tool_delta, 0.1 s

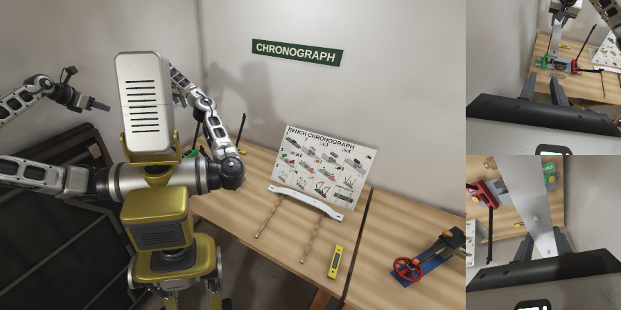R -266 512 1088, 17 95 26, -84 0 54, 39. L -496 394 817, 42 64 64, 83 2 -56, 28. Base. Camera 886, -1 61 79, 100 1 0

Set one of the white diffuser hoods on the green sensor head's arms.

R502500503500501500494 L500500500 B500500500
